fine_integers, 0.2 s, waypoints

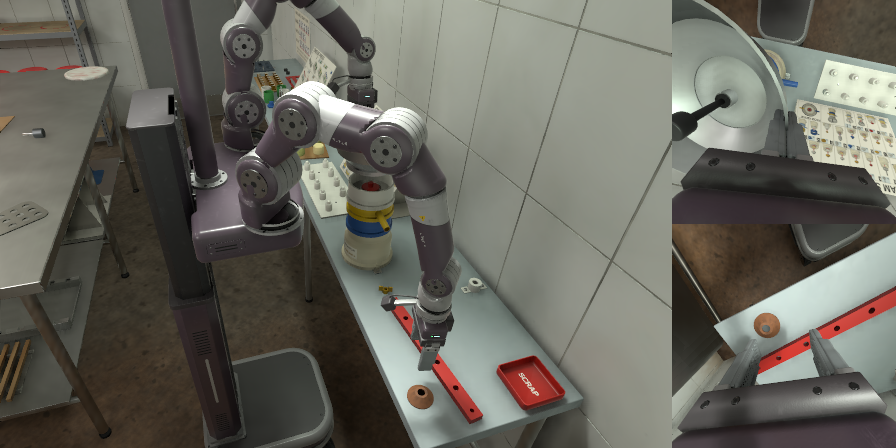R 324 -428 920, -2 3 -100, 26 97 3, 69. L 385 163 1176, 1 -10 -99, 0 99 -10, 5. Base. Camera -42 -945 1688, 25 77 -58, 95 -30 1
32415,-42781,91989,-4011,-30877,-467,6901,38528,16325,117567,40,31316,-1623,524,0,0,0

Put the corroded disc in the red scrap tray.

32000,-45888,88760,-1584,-31266,-189,6901,38638,14429,116204,66,31320,-1857,0,-12,-4,-1
